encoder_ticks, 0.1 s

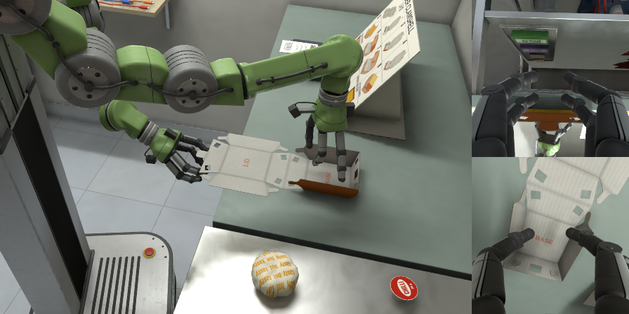R joints -12 28 34 36 138 121 57, 622 -86 927, 0 0 -100, -5 100 0, 43, tips 19 -29 147, 18 30 148, -18 99 132, -18 -99 132. L joints -66 -44 28 84 -55 -51 14, 346 -1 804, 82 -27 -50, 31 95 0, 34, tips 18 25 146, 18 -25 147, -18 -25 147, -18 25 147. Torso joints 781. Base. Camera 342 -836 1616, 8 73 -68, 100 -8 3
1914,2364,2439,2458,3621,3427,2699,43,19,-29,147,18,30,148,-18,99,132,-18,-99,132,1296,1547,2369,3008,1422,1467,2208,34,18,25,146,18,-25,147,-18,-25,147,-18,25,147,781,0,0,2048

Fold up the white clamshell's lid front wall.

1896,2293,2522,2464,3604,3458,2451,43,19,-29,147,18,30,148,-18,99,132,-18,-99,132,1294,1547,2369,3009,1422,1466,2209,34,18,25,147,18,-25,147,-18,-25,147,-18,25,147,781,0,0,2048
